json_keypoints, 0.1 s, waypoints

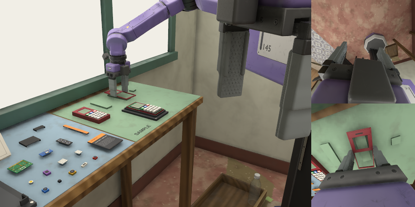R 450 -538 29, 0 0 -100, -81 -59 0, 57. L 463 361 325, 0 0 -100, 0 -100 0, 94. Base. Camera 640 590 432, -27 -89 -37, -96 29 1
{"right": {"points": [449.9, -538.3, 149.2, 481.2, -516.0, 29.2, 419.1, -561.0, 29.2]}, "left": {"points": [462.8, 361.3, 445.3, 462.8, 304.4, 325.3, 462.8, 418.4, 325.4]}, "base": [0.0, 0.0, 0.000]}

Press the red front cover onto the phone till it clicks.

{"right": {"points": [433.4, -492.0, 172.6, 460.0, -472.5, 52.5, 406.4, -511.6, 52.7]}, "left": {"points": [462.4, 361.7, 445.4, 462.5, 304.7, 325.4, 462.5, 418.7, 325.4]}}
